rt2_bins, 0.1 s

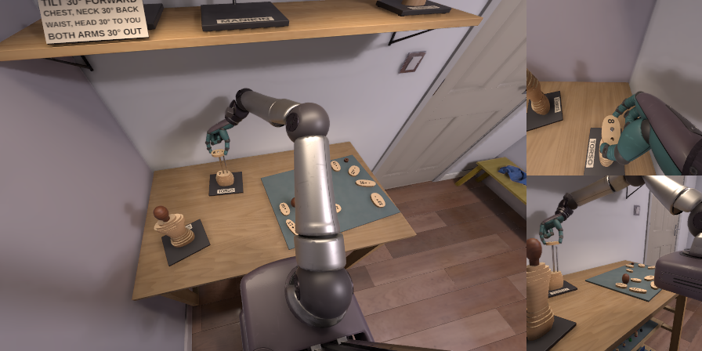R 622 200 234, -44 15 -89, 41 91 -5, 33, tips 15 14 124, 15 78 126, 6 45 63, -10 43 56, -22 41 51. Base. Camera 17 138 805, 60 -13 -79, -21 -98 0

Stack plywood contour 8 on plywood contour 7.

0 128 128 124 130 128 128 209 128 128 128 128 128 128 128 128 128 128 128 128 128 128 128 128 128 128
